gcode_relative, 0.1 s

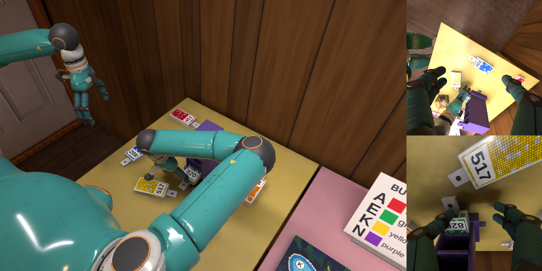R 431 -42 51, 32 -9 -94, 17 98 -3, 71, tips 0 -45 146, 12 43 147, -12 42 147. L 404 221 258, 3 -9 -100, 96 29 0, 102, tips 0 60 146, 12 -59 147, -12 -59 147. Base. Camera -21 -403 832, 61 34 -72, 49 -87 0

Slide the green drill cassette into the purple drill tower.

T1 G91 G1 X-9.3 Y0.8 Z1.2 A0.0 B0.0 C0.0 S64.5
T2 G91 G1 X0.0 Y0.0 Z0.0 A0.0 B0.0 C0.0 S102.5
M100 (base) 0.4 -0.1 0.0
